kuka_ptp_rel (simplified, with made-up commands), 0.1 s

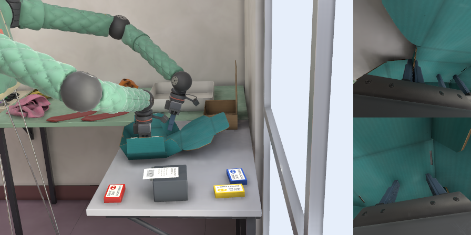R joints 71 28 -104 101 67 -72 76, 663 -7 15, 0 0 -100, 6 -100 0, 70. L joints 74 37 -102 87 96 -73 46, 754 171 43, -29 -11 -95, -1 -99 12, 3. Torso joints 800. Base. Camera 861 -1735 736, -4 95 -32, 100 2 -5

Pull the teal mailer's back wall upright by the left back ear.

R: GRIP(70.3)
L: PTP_REL {A1 0.12, A2 1.24, A3 -0.36, A4 2.85, A5 -4.22, A6 2.78, A7 2.25}
L: GRIP(0.0)
